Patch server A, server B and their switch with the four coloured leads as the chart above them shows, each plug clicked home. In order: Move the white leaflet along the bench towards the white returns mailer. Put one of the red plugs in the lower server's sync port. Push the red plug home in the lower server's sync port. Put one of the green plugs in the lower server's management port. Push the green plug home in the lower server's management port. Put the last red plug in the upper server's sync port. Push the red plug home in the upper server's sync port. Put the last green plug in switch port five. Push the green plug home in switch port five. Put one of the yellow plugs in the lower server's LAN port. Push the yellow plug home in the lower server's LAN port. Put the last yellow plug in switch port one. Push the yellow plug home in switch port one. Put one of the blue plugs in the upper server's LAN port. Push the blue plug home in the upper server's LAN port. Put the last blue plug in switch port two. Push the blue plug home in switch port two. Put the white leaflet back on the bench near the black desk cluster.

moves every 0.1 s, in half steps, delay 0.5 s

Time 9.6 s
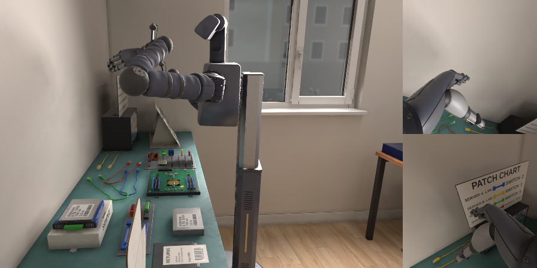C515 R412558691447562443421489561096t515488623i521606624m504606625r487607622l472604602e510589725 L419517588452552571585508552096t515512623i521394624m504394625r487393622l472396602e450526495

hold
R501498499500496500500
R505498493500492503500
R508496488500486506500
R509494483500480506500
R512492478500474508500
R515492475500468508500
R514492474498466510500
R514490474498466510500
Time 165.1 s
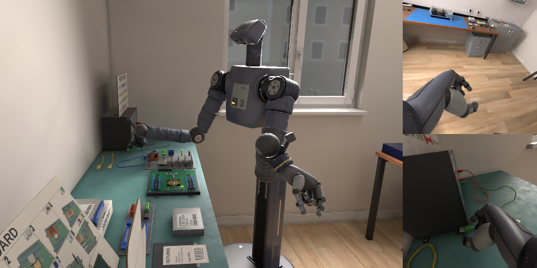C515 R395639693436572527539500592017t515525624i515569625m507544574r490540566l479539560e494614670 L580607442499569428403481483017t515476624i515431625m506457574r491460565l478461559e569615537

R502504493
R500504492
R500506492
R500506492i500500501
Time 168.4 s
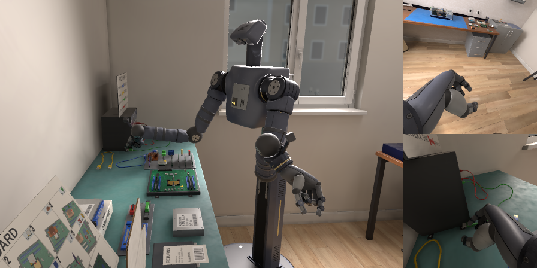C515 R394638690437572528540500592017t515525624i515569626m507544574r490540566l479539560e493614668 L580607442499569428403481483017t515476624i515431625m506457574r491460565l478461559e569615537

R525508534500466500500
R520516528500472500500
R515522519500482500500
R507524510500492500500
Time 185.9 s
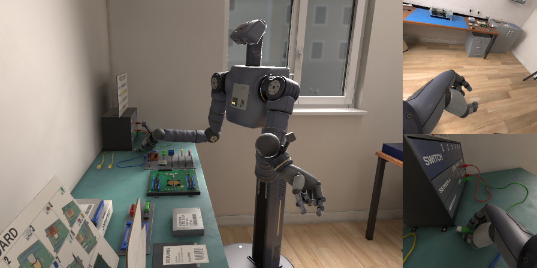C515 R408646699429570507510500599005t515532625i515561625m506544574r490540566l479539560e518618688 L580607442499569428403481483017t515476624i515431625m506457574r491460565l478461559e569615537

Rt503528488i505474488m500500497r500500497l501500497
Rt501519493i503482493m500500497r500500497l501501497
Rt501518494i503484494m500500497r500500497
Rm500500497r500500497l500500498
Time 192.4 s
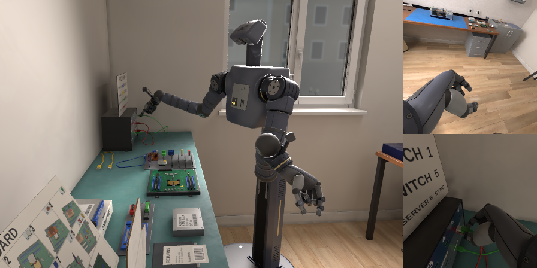C515 R399606771440580497494499600002t516535625i517558626m507545562r490543555l478542550e505588727 L580607442499569428403481483017t515476624i515431625m506457574r491460565l478461559e568615537

R500500500499502493500
R499498501499504487500
R497496500499506487500t501517494
R497498500499506487500
R499498501499504490500
R500498500500502494500
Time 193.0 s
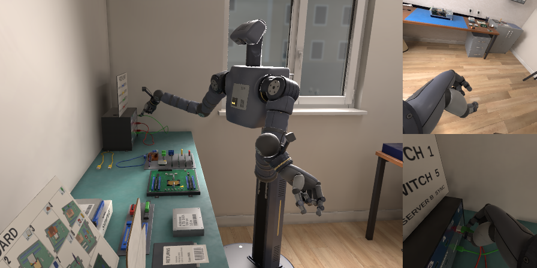C515 R399606771441581498494498600002t516535625i517558626m507545562r490543555l478542550e505588727 L580607442499569428403481483017t515476624i515431625m506457574r491460565l478461559e568615537

R500498500500500497500
hold
hold
hold
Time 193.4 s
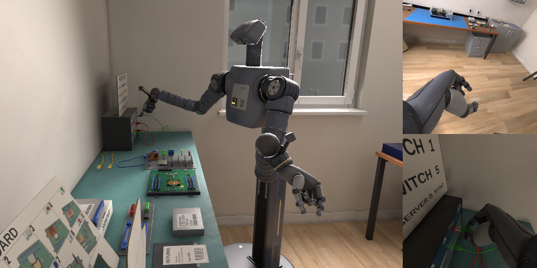C515 R398605771449586499498500600002t516535625i517558626m507545562r490543555l478542550e501584728 L580607442499569428403481483017t515476624i515431625m506457574r491460565l478461559e568615537

hold
R497502500496502501500
R494504500494504503500
R493502498
R493500498499502501500
R494500500
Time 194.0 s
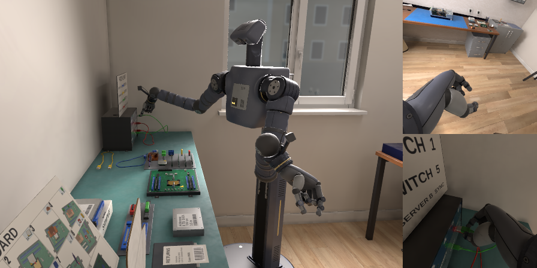C515 R398605771451587499498500600002t516535625i517558626m507545562r490543555l478542550e500583728 L580607442499569428403481483017t515476624i515431625m506457574r491460565l478461559e568615537

R494498500
R493498498
R493498498
R493500498
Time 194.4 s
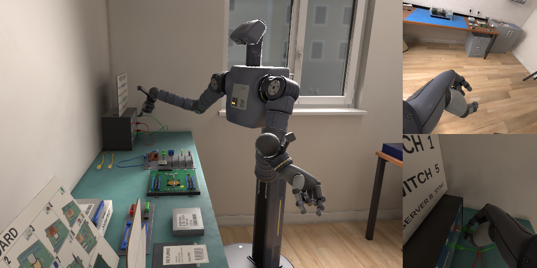C515 R397606771450586498500503600002t516535625i517558626m507545562r490543555l478542550e498583728 L580607442499569428403481483017t515476624i515431625m506457574r491460565l478461559e568615537

R493500498t503520493i503479492r500500501
R493500498t504523491i504476490m500500501
Rt504527489i504473488
R493502498t505530487i505470485
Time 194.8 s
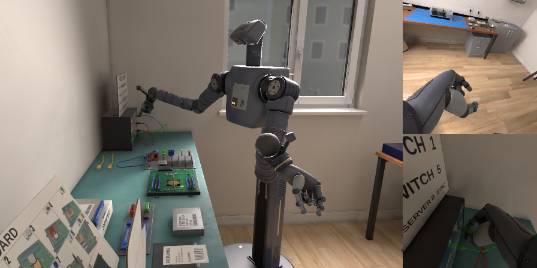C515 R396606771450586498500503600001t515535625i517559626m507545562r490543555l478542550e497582727 L580607442499569428403481483017t515476624i515431625m506457574r491460565l478461559e568615537

Rt507532485i507467483
Rt507534484i507466482
hold
hold
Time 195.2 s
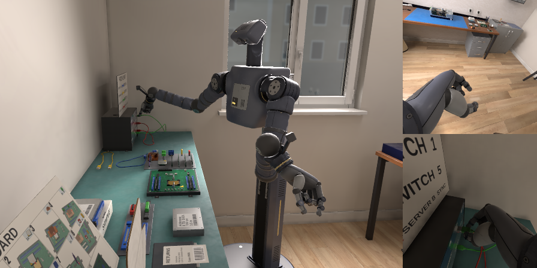C515 R395606771450586498501503600001t514536624i516558626m507545563r490543556l478542550e496582727 L580607442499569428403481483017t515476624i515431625m506457574r491460565l478461559e568615537

R499502499
R504502499
R508502500e514500506
R513500502t506531486i506469484
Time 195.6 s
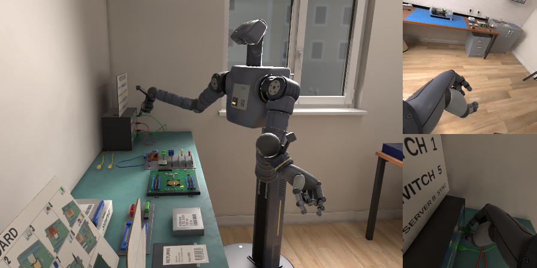C515 R395606771450586498501503600000t514536624i516558626m507545563r490543556l478542550e496582727 L580607442499569428403481483017t515476624i515431625m506457574r491460565l478461559e568615537

R513498502t505523491i504476490m500500499r500500499
R511500500t504516494i503483493
R506500500
hold
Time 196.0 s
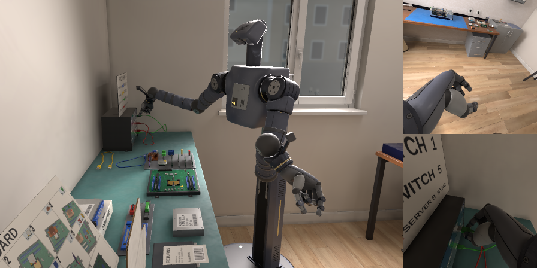C515 R396606770450586498500503600001t514536625i516558626m507545563r490543556l478542550e498582728 L580607442499569428403481483017t515476624i515431625m506457574r491460565l478461559e569615537

Ri502483494
hold
hold
hold
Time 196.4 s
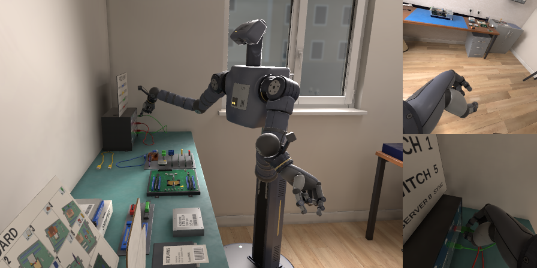C515 R398606771449586498500503600001t515535625i517558626m507545562r490543555l478542550e499583728 L580607442499569428403481483017t515476624i515431625m506457574r491460565l478461559e569615537

hold
hold
hold
hold
